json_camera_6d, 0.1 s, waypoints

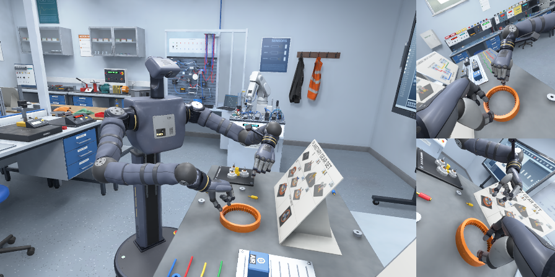R 61 246 906, 28 91 31, 81 -40 42, 12, tips 15 27 125, 15 66 125, 6 43 74, -10 40 66, -21 39 60. L 182 146 987, -34 93 13, 19 -7 98, 11, tips 15 -28 124, 15 -66 125, 6 -44 74, -10 -40 66, -21 -39 60. Base. Camera 562, 3 -96 -28
{"right": {"position": [0.061, 0.246, 0.906], "rotation": [-0.509, -0.136, 0.850, 0.813, -0.399, 0.423], "gripper": 0.012, "thumb": [0.015, 0.027, 0.125], "index": [0.015, 0.066, 0.125], "middle": [0.006, 0.043, 0.074], "ring": [-0.010, 0.040, 0.066], "little": [-0.021, 0.039, 0.060]}, "left": {"position": [0.182, 0.146, 0.987], "rotation": [-0.922, -0.355, 0.154, 0.189, -0.068, 0.980], "gripper": 0.011, "thumb": [0.015, -0.028, 0.124], "index": [0.015, -0.066, 0.125], "middle": [0.006, -0.044, 0.074], "ring": [-0.010, -0.040, 0.066], "little": [-0.021, -0.039, 0.060]}, "base": [0.000, 0.000, 0.000]}

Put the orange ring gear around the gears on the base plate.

{"right": {"position": [0.064, 0.267, 0.885], "rotation": [-0.552, -0.048, 0.832, 0.763, -0.432, 0.481], "gripper": 0.012, "thumb": [0.015, 0.028, 0.124], "index": [0.015, 0.065, 0.125], "middle": [0.006, 0.044, 0.074], "ring": [-0.010, 0.041, 0.066], "little": [-0.021, 0.039, 0.060]}, "left": {"position": [0.181, 0.179, 0.981], "rotation": [-0.876, -0.244, 0.417, 0.427, 0.010, 0.904], "gripper": 0.011, "thumb": [0.015, -0.028, 0.124], "index": [0.015, -0.066, 0.125], "middle": [0.006, -0.044, 0.074], "ring": [-0.010, -0.040, 0.066], "little": [-0.021, -0.039, 0.060]}, "base": [0.000, 0.000, 0.000]}
